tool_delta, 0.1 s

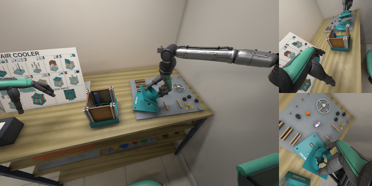R 81 405 421, -61 79 -10, 78 62 12, 78, tips 15 -2 125, 24 93 128, 6 89 125, -10 42 56, -22 42 51. L -424 359 302, 14 98 -10, -59 0 -80, 96, tips 15 12 123, 21 -106 124, 4 -106 125, -13 -107 122, -28 -104 102. Base. Head -14 41. Camera 550, 1 70 71, 100 -1 0

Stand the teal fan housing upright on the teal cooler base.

R501464510520499499485t500519501i500498500m500483497r500500500l500500500 L500500500 B500500500 E501500
